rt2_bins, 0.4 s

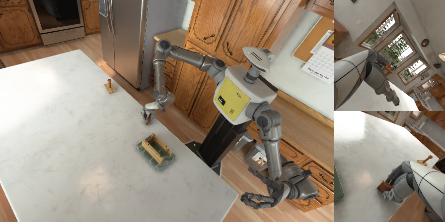R 572 -221 972, 2 12 -99, 77 -63 -6, 26, tips 15 30 134, 25 72 135, 7 74 135, -11 73 131. L 502 457 1361, 56 -83 -4, -83 -55 -6, 104, tips 9 10 133, 25 -112 135, 7 -113 135, -11 -113 131. Base. Camera 989 485 1959, -43 -54 -73, -87 45 18

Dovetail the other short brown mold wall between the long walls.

0 128 129 128 128 128 128 193 129 129 128 128 128 128 128 127 128 128 128 128 128 128 128 128 128 128 0 128 128 128 128 128 128 128 128 128 128 128 128 128 128 128
